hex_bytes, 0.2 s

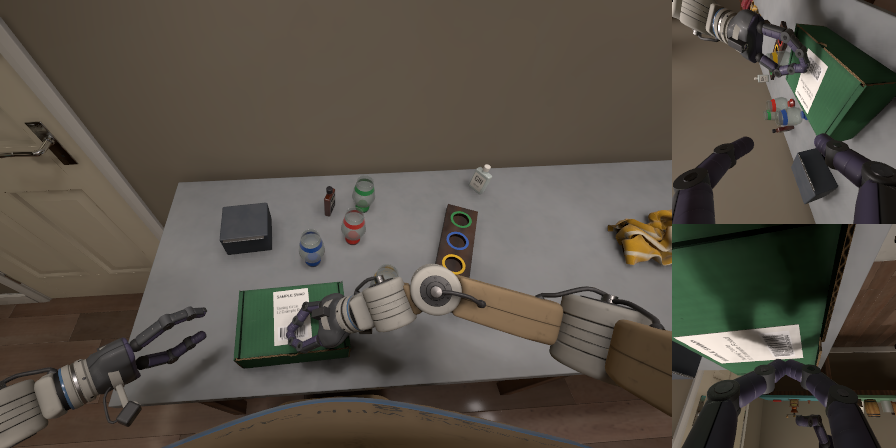R -85 620 190, -70 71 5, -7 0 -100, 0, tips 0 -5 145, 0 7 147. L -237 537 170, 73 34 59, -26 94 -22, 59, tips 0 38 146, 0 -38 147. Base. Head -4 54. Camera 1586, 0 81 59, 100 0 0

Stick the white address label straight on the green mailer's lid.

800800800800800800FFF8007B982080086A83781280880380080080088B800800800800800800800800800800800
